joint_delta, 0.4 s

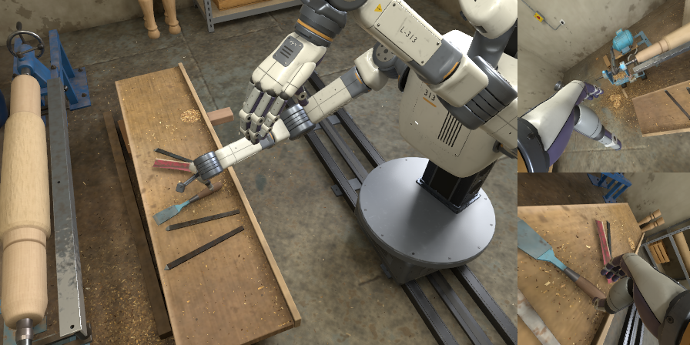R joints 43 25 -20 53 -7 -99 79, 594 -481 65, -21 -1 -98, 4 -100 0, 50, tips 14 15 124, 21 79 125, 4 79 125, -12 80 122, -27 82 109. L joints 130 -13 -75 18 78 -98 31, 624 -29 704, 0 0 -100, -100 0 0, 96, tips 15 12 123, 21 -106 124, 4 -106 125, -13 -107 122, -28 -104 102. Torso joints 262. Base. Camera 933 390 1159, -35 -55 -76, -82 57 -4

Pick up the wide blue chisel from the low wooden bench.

R493494500476497528510501t500500499i500500500m500500500r500500500 B500500500
